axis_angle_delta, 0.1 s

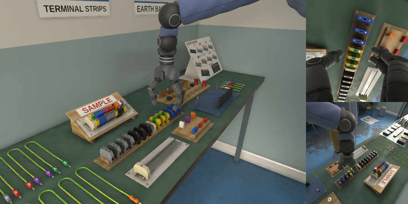R 713 -354 91, 0 0 -100, -96 -29 0, 79, tips 0 -52 177, 15 50 178, -15 50 178. Camera 203 308 473, 60 -68 -41, -75 -66 1

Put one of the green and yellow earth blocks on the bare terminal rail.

position: 0.4 -0.2 -3.5; rotation: 0.29 0.86 -0.43 0.1; gripper: 8.0; thumb: 0.0 -0.1 0.0; index: 0.0 0.1 0.0; middle: 0.0 0.1 0.0
